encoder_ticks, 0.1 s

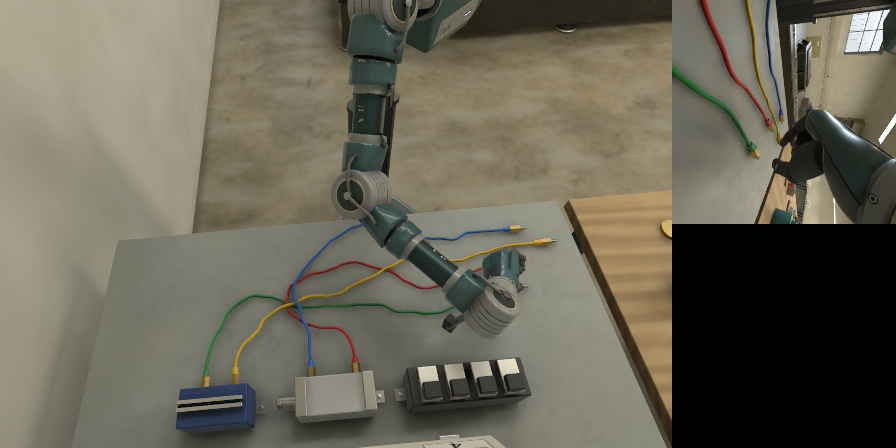R joints 26 37 -19 67 -83 98 21, 509 -208 67, 41 61 -68, -82 57 1, 11, tips 15 29 124, 15 66 126, 7 44 74, -10 40 66, -21 39 60. Torso joints 843. Base. Camera 535 -727 910, -40 35 -85, 70 71 -4
2347,2463,1837,2811,1102,3160,2291,11,15,29,124,15,66,126,7,44,74,-10,40,66,-21,39,60,843,0,0,2048

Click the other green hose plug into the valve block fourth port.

2347,2463,1839,2810,1094,3165,2293,11,15,29,124,15,66,126,6,44,74,-10,40,66,-21,39,60,843,0,0,2048
